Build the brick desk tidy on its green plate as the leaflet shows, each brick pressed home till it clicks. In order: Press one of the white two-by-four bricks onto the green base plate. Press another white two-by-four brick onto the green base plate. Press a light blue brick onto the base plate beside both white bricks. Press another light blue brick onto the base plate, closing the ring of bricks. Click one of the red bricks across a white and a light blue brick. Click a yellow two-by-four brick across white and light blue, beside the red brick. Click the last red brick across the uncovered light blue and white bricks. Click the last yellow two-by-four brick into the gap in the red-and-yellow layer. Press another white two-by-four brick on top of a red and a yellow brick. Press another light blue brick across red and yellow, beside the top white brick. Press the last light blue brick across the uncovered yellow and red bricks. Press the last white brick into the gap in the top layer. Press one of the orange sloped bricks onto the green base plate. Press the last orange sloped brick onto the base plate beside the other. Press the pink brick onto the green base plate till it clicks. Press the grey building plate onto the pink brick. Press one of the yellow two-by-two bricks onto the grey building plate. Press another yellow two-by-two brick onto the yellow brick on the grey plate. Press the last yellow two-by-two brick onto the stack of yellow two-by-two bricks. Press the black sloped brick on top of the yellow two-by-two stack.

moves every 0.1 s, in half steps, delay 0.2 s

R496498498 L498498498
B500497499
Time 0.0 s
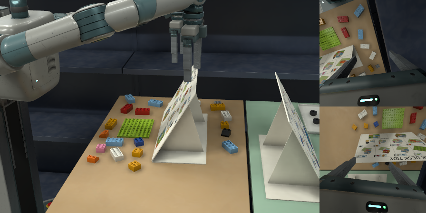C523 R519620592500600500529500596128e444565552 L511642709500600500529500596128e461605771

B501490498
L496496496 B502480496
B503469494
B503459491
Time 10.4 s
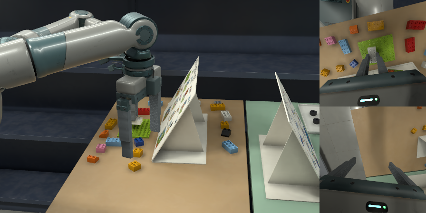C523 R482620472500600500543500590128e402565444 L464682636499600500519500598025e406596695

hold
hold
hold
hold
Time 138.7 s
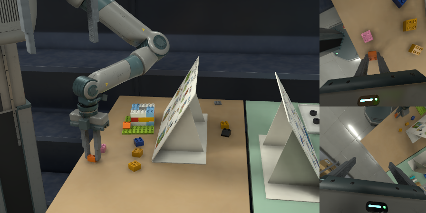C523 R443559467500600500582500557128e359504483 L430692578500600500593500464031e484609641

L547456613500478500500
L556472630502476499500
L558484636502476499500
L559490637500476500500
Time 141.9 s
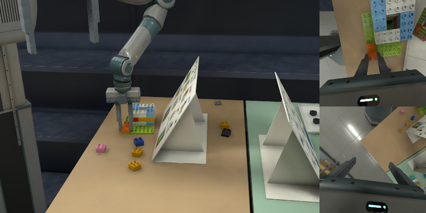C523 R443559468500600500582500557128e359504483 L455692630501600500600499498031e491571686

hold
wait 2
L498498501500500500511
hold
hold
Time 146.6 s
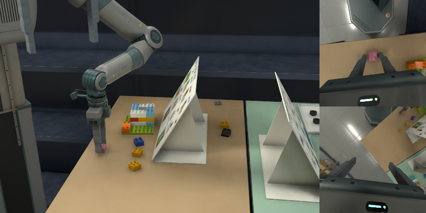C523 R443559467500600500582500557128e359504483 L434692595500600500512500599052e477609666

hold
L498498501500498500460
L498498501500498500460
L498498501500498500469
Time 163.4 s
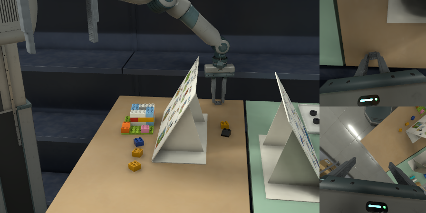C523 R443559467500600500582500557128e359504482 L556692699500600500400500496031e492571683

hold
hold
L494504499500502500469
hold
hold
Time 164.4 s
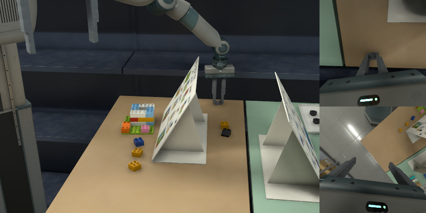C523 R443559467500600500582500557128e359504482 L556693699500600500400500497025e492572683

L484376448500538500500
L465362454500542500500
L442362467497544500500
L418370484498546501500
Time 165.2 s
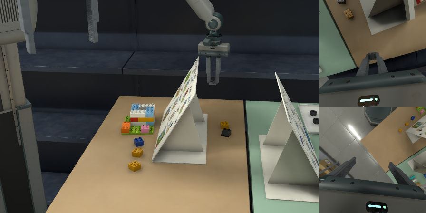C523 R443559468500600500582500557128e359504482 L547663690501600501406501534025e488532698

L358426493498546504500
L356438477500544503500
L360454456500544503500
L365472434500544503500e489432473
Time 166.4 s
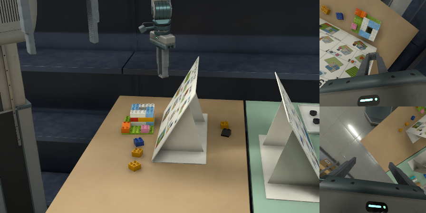C523 R443559467500600500582500557128e359504482 L492649666500600501452499588025e480503698

L444582383499546498500
L449590385499546498500
L453596394499544498500
L460600409499542498500
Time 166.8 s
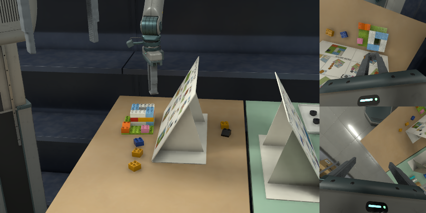C523 R443559468500600500582500557128e359504482 L482660648500600500475500597025e487523697

L468596431500534500500
L479584458500524500500
L488566479
L494540492
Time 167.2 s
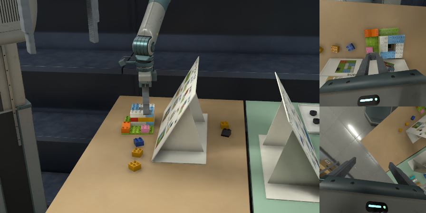C523 R443559467500600500582500557128e359504482 L476676633500600500497500600025e492549692

hold
hold
hold
hold
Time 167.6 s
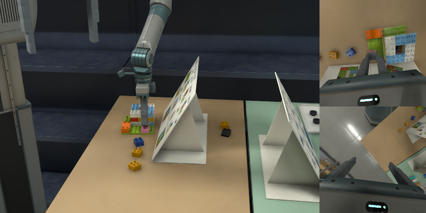C523 R443559468500600500582500557128e359504482 L474684630500600500503500600025e493558689

hold
hold
hold
L496496501
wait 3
L496502501
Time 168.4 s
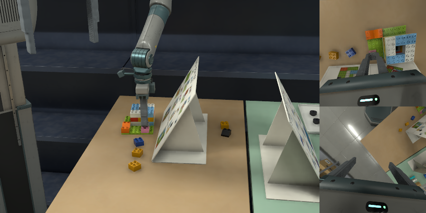C523 R443559468500600500582500557128e359504482 L474684630500600500503500600025e493558689

L496508501
L494512502
L496514501
L496520501
L494526499
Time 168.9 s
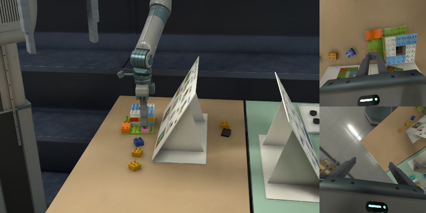C523 R443559467500600500582500557128e359504482 L474685630500600500503500600025e493559689

L494524499
L494518499
L496508501500500500500
L496502501
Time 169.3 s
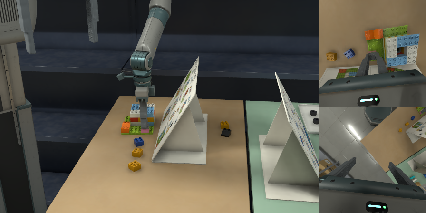C523 R442559468500600500582500557128e359504482 L474687630500600500503500600025e492560688

L496500501
hold
hold
hold
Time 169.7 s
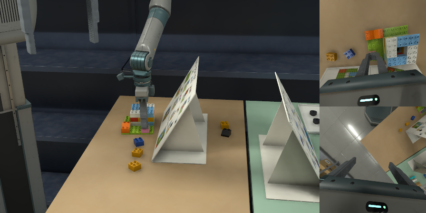C523 R443559468500600500582500557128e360504483 L474687630500600500503500600025e492560688

hold
hold
L497498500500500500510
L497496500500500500506
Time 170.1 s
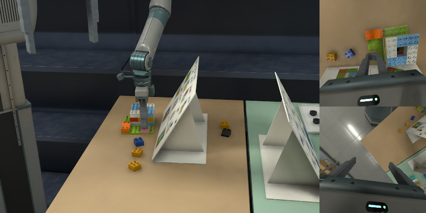C523 R443559467500600500582500557128e359504482 L474687630500600500503500600025e492560688

hold
L497494500
L497492500
L497488500
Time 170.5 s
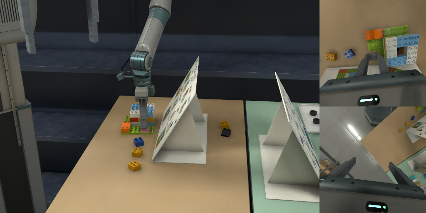C523 R443559467500600500582500557128e359504482 L474687630500600500503500600031e492560688

L497474500
L497460497
L495444481500504500500
L496434460500508500521
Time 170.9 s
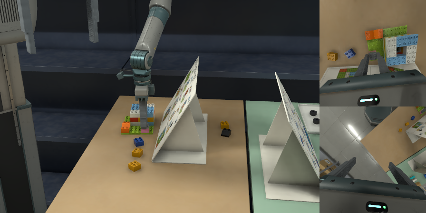C523 R443559468500600500582500557128e359504482 L474686630500600500503500600031e492559689

L491442425500514500500
L487458395500520500500
L485480373500524500500
L485496363500524500500
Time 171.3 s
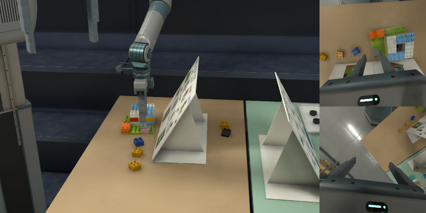C523 R443559468500600500582500557128e359504482 L473677625500600500506500600052e493556689

L485510360500524500500e514612402
L485522363500524500500
L486538378500524500500
L487554398500522500500
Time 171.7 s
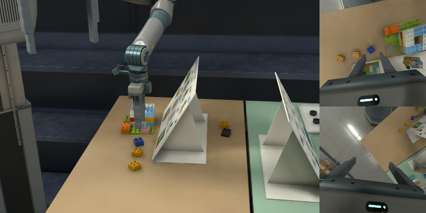C523 R443559467500600500582500557128e359504482 L471675605500600500518500598052e495571678

L490560431499516498500
L493556462499512498500
L496538485
hold
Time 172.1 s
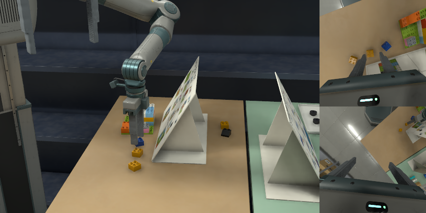C523 R443559467500600500582500557128e359504483 L469683588499600501530500595052e495586664

hold
hold
L497500500
hold
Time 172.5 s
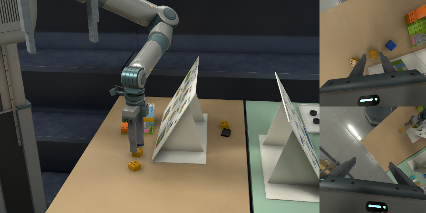C523 R443559468500600500582500557128e359504483 L469687586500600500533500594052e494589661

L497500500
L498510501
L498520501
L498526501
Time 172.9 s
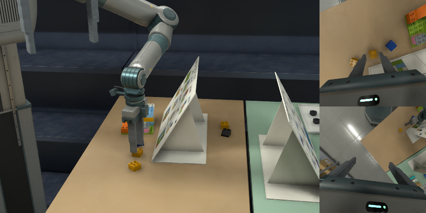C523 R443559467500600500582500557128e359504483 L469688586500600500533500594052e493589661

L497526500
hold
hold
hold
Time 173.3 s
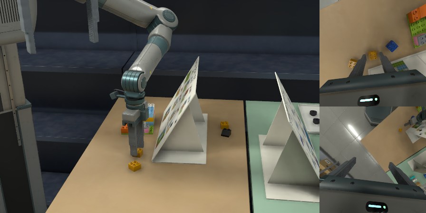C523 R443559468500600500582500557128e359504483 L469691586500600500533500594052e493591661

L497500503
hold
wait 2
L497498500500500500460
L497498500500500500460
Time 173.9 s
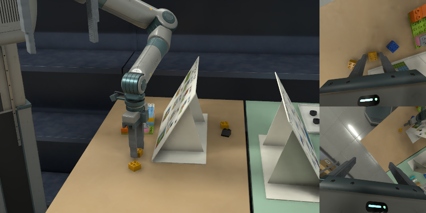C523 R443559468500600500582500557128e359504483 L469693586500600500533500594052e492592661

L497498500500500500460
L497496500500500500490
L498494501500500500490
L499476508500498500490
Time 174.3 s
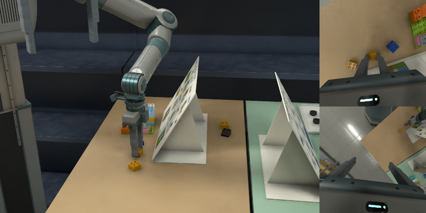C523 R443559467500600500582500557128e359504483 L469693586500600500533500594031e492592661

L500458523500494500500
L503442552500488500500
L506436585500482500500
L509440613502478499500
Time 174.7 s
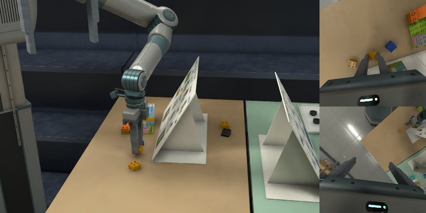C523 R443559467500600500582500557128e359504483 L469689588500600500531500595031e493590662

L510448631500476500500
L511458638500476500500
L511466638500476500500
L510480633501478502500
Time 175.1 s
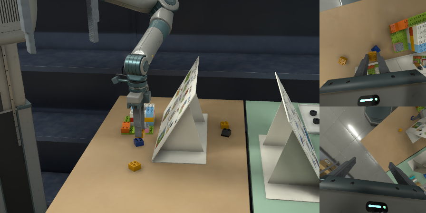C523 R443559468500600500582500557128e359504483 L471681602500600500522500598031e494577675

L508496622501478502500
L506516593501482502500
L503528562500486500500
L501526533
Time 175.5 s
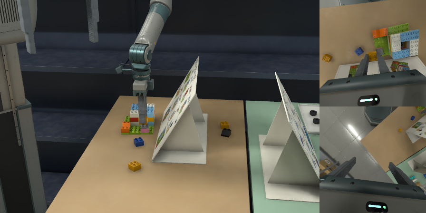C523 R443559468500600500582500557128e359504483 L474678625500600500508500600031e493559688

L500516513502496499500
hold
hold
hold
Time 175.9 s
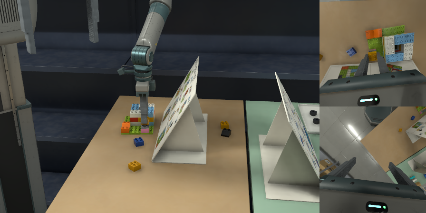C523 R443559467500600500582500557128e359504482 L474682630500600500503500600031e493556690

L497502503
L495506504
L495510504
L496512501
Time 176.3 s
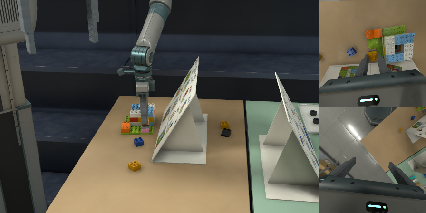C523 R443559467500600500582500557128e359504482 L474682630500600501503499600031e493557689

L497518500
L496522501
L496522501
hold
